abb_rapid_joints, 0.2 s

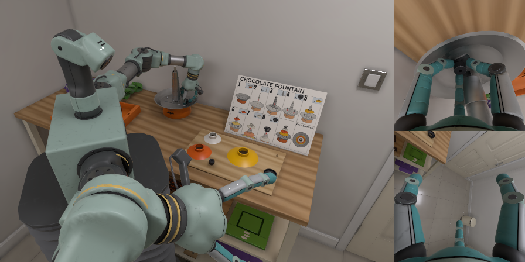R joints 95 116 -35 135 -88 92 -126, 258 -404 446, 80 19 -57, 46 -81 36, 142, tips 0 -82 147, 71 41 147, -71 41 147. L joints 94 63 -109 64 123 -107 85, 462 598 93, -19 17 -97, -65 -76 -1, 29, tips 0 24 147, 17 -11 147, -21 -12 147. Torso joints 411. Camera 103 -636 820, 26 76 -59, 95 -32 0
T_ROB_R: MoveAbsJ [95.0,115.7,-34.8,134.8,-87.7,92.5,-125.9], vmax, fine, tool0;
T_ROB_R: g_MoveTo 142.1;
T_ROB_R: Set_thumb [0.0,-81.8,146.7];
T_ROB_R: Set_index [70.7,40.7,146.7];
T_ROB_R: Set_middle [-70.7,40.7,146.7];
T_ROB_L: MoveAbsJ [94.3,62.9,-109.1,64.4,122.6,-106.8,85.3], vmax, fine, tool0;
T_ROB_L: g_MoveTo 29.0;
T_ROB_L: Set_thumb [0.0,23.5,146.7];
T_ROB_L: Set_index [16.9,-10.7,146.7];
T_ROB_L: Set_middle [-20.8,-11.8,146.7];
Set_torso [410.8];

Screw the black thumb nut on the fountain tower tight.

T_ROB_R: MoveAbsJ [95.1,115.8,-34.9,134.9,-87.7,92.4,-125.9], vmax, fine, tool0;
T_ROB_L: MoveAbsJ [91.7,63.0,-104.7,64.0,121.9,-109.3,57.1], vmax, fine, tool0;
T_ROB_L: g_MoveTo 4.6;
T_ROB_L: Set_thumb [0.0,10.0,140.7];
T_ROB_L: Set_index [2.9,-1.7,138.2];
T_ROB_L: Set_middle [-4.8,-2.8,138.6];
